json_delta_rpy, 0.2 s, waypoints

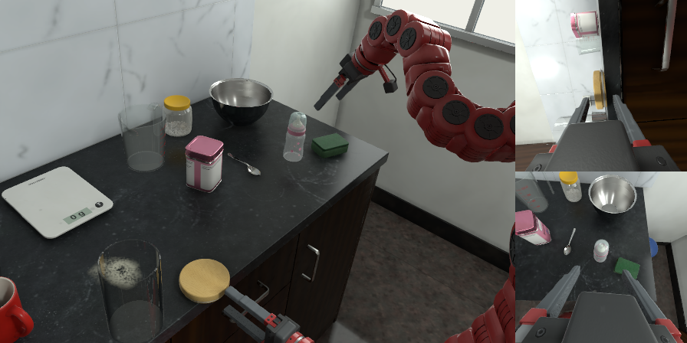R 643 -203 220, 50 -4 -87, -6 -100 1, 80. L 497 298 11, 100 0 0, 0 0 -100, 45. Camera 127 736 735, 50 -64 -58, -75 -65 8

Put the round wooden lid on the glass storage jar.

{"right": {"position": {"x": -0.1, "y": -0.3, "z": -0.4}, "rotation": {"roll": 0.2, "pitch": 0.0, "yaw": 0.1}}, "left": {"position": {"x": 28.5, "y": 0.1, "z": -1.0}, "rotation": {"roll": 0.0, "pitch": 0.1, "yaw": 0.0}}}
